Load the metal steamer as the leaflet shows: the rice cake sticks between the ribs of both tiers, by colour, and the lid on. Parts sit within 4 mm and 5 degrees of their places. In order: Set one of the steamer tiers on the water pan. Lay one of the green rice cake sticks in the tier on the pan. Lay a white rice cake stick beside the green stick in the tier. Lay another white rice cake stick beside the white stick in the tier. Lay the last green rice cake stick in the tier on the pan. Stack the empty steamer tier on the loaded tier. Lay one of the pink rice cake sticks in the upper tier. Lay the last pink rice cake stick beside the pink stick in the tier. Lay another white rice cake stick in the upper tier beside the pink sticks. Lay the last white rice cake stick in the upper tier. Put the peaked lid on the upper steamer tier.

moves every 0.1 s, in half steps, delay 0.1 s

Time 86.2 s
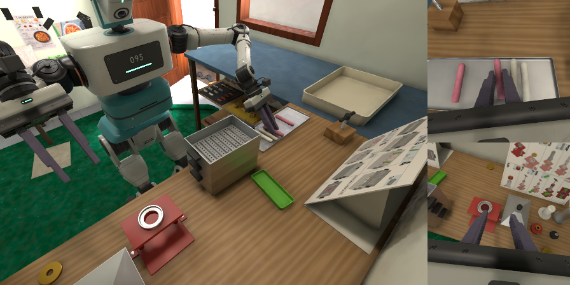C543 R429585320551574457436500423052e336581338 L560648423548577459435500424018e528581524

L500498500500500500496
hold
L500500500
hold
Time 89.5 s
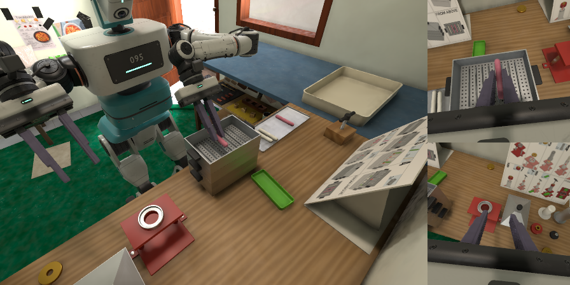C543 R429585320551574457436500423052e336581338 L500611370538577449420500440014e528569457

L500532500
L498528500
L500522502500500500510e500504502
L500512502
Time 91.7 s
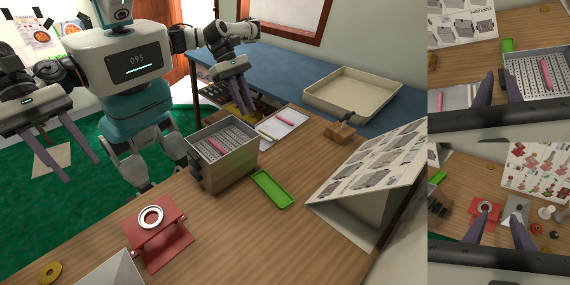C543 R429585320551574457436500423052e336581338 L530604398539577450421500438024e535570500

L572540566
L572544566500498498500
L570546566
L570546566500498500500
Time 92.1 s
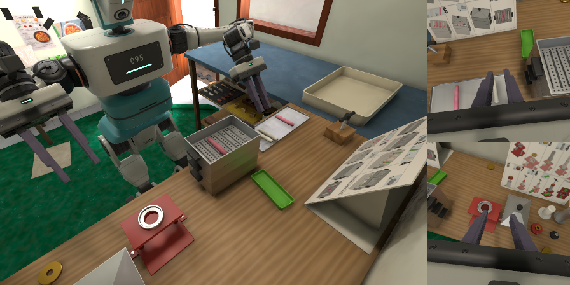C543 R429585320551574457436500423052e336581338 L546613412540577450422500437024e529575522

L572546566
L569546564500498500500
L569544564500496500500
L570544566
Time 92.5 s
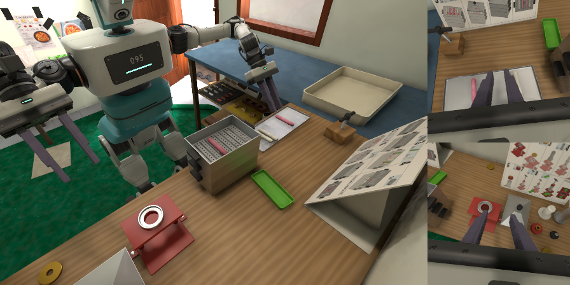C543 R429585320551574457436500423052e336581338 L562623427541577451423500436024e521575535

L567546562
L557548554500498500500
L535544534
L515538515
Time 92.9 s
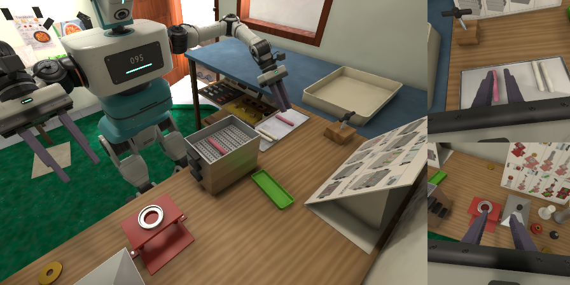C543 R429585320551574457436500423052e336581338 L575634439541577451424500435024e517574541

L505522503
hold
L500500500
hold
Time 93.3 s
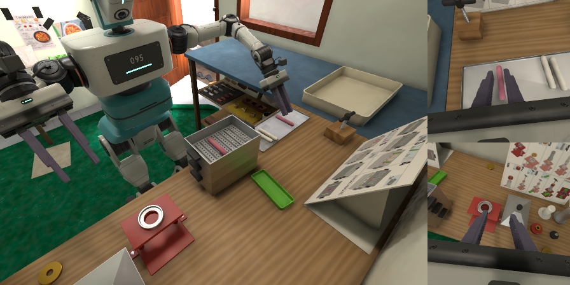C543 R429585320551574457436500423052e336581338 L576637440541577451424500435024e517574541

L500502500
L500514500
L498528500
L498534500
L500534500
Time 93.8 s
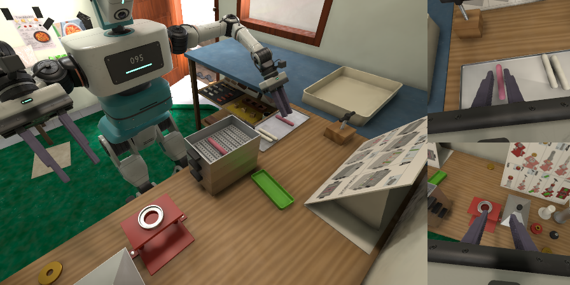C543 R429585320551574457436500423052e336581338 L576642440541577451424500435024e518575540

L500528500
L500522500
L500512500
hold
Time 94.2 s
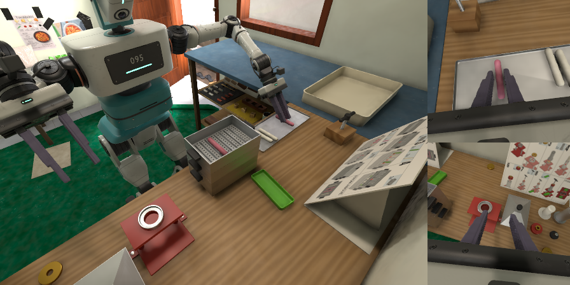C543 R429585320551574457436500423052e336581338 L576647440541577451424500435024e518576539

hold
L500500500500500500493
hold
hold
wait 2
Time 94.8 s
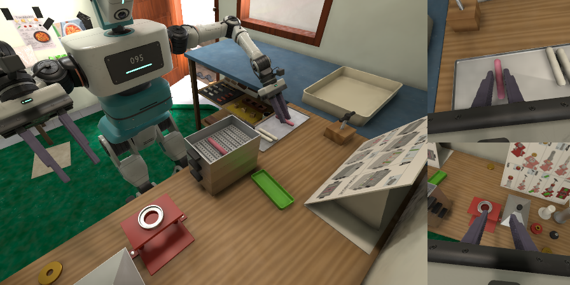C543 R429585320551574457436500423052e336581338 L576648440541577451424500435017e518576539

hold
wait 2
L500500500500500500497
L500500500500500500496
hold
